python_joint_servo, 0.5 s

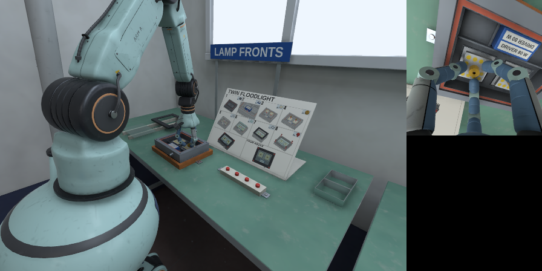R joints -30 32 119 -8 23 -49, 355 215 56, 0 1 -100, 8 100 1, 28, tips 0 -22 146, 19 11 147, -19 11 147. Torso joints 291. Base. Camera -64 -452 450, 55 73 -41, 80 -60 -1
arm.servo_j([-0.516, 0.556, 2.077, -0.141, 0.400, -0.853])
arm.gripper.move(0.028)
arm.move_thumb(0.000, -0.022, 0.146)
arm.move_index(0.019, 0.011, 0.147)
arm.move_middle(-0.019, 0.011, 0.147)
torso.move(0.291)
base.move(0.000, 0.000, 0.000)

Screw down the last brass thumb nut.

arm.servo_j([-0.515, 0.555, 2.079, -0.138, 0.395, -1.954])
arm.gripper.move(0.029)
arm.move_thumb(0.000, -0.021, 0.146)
arm.move_index(0.020, 0.012, 0.147)
arm.move_middle(-0.020, 0.011, 0.147)
